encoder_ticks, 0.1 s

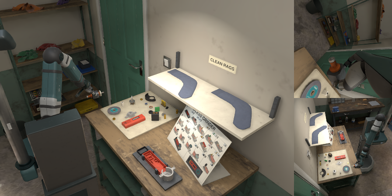R joints 38 20 125 -15 -50, 474 -346 194, -1 -58 -81, 100 0 -1, 27, tips 15 17 124, 15 75 125, 6 45 63. Torso joints 697. Base. Camera -1102 38 1139, 75 -39 -54, -47 -88 -2
2482,2279,3475,1876,1475,27,15,17,124,15,75,125,6,45,63,697,0,0,2048

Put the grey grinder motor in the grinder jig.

2482,2277,3476,1878,1475,12,15,44,118,18,48,118,6,45,63,697,0,0,1980
